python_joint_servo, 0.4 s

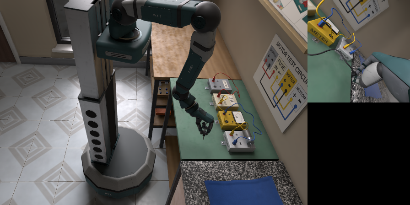R joints 23 70 120 -62 -18, 493 -179 897, 19 -28 -94, 96 -14 23, 0, tips 15 36 124, 16 57 125, 7 44 63. Torso joints 860. Base. Camera 303 -863 1762, -7 68 -73, 98 19 8
arm.servo_j([0.402, 1.216, 2.101, -1.089, -0.308])
arm.gripper.move(0.000)
arm.move_thumb(0.015, 0.036, 0.124)
arm.move_index(0.016, 0.057, 0.125)
arm.move_middle(0.007, 0.044, 0.063)
torso.move(0.860)
base.move(0.000, 0.000, 0.000)

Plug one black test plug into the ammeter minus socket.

arm.servo_j([0.349, 1.185, 2.131, -1.144, 0.172])
arm.move_thumb(0.019, 0.065, 0.111)
arm.move_index(0.022, 0.028, 0.110)
